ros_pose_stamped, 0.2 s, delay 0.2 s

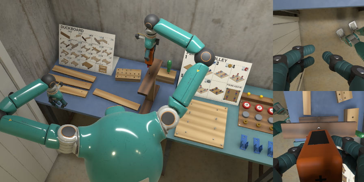R 393 -240 442, 1 2 -100, 84 -54 0, 35, tips 0 -25 144, 12 27 146, -12 28 146. L 344 300 212, 2 0 -100, -57 -82 -1, 12, tips 0 15 145, 12 -14 147, -12 -14 147. Base. Camera -558 45 1483, 57 -13 -81, -23 -97 -1
right_pose: {position: {x: 0.3926, y: -0.2401, z: 0.4417}, orientation: {x: -0.878, y: -0.478, z: -0.010, w: 0.004}}
right_gripper: {position: 0.0349}
right_thumb: {thumb_x: 0.0000, thumb_y: -0.0246, thumb_z: 0.1438}
right_index: {index_x: 0.0115, index_y: 0.0270, index_z: 0.1461}
right_middle: {middle_x: -0.0115, middle_y: 0.0279, middle_z: 0.1458}
left_pose: {position: {x: 0.3437, y: 0.3000, z: 0.2117}, orientation: {x: -0.954, y: 0.300, z: -0.009, w: 0.002}}
left_gripper: {position: 0.0125}
left_thumb: {thumb_x: 0.0000, thumb_y: 0.0153, thumb_z: 0.1454}
left_index: {index_x: 0.0115, index_y: -0.0143, index_z: 0.1470}
left_middle: {middle_x: -0.0115, middle_y: -0.0143, middle_z: 0.1470}
base: {forward: 0.0000, left: 0.0000, turn_left: 0.000}

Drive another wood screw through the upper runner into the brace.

right_pose: {position: {x: 0.3932, y: -0.2420, z: 0.4286}, orientation: {x: -0.882, y: -0.470, z: -0.003, w: 0.006}}
right_gripper: {position: 0.0202}
right_thumb: {thumb_x: 0.0000, thumb_y: 0.0108, thumb_z: 0.1262}
right_index: {index_x: 0.0115, index_y: -0.0032, index_z: 0.1342}
right_middle: {middle_x: -0.0115, middle_y: -0.0029, middle_z: 0.1349}
left_pose: {position: {x: 0.3446, y: 0.2994, z: 0.2114}, orientation: {x: -0.954, y: 0.300, z: -0.009, w: 0.002}}
left_gripper: {position: 0.0131}
left_thumb: {thumb_x: 0.0000, thumb_y: 0.0157, thumb_z: 0.1456}
left_index: {index_x: 0.0115, index_y: -0.0146, index_z: 0.1471}
left_middle: {middle_x: -0.0115, middle_y: -0.0147, middle_z: 0.1471}
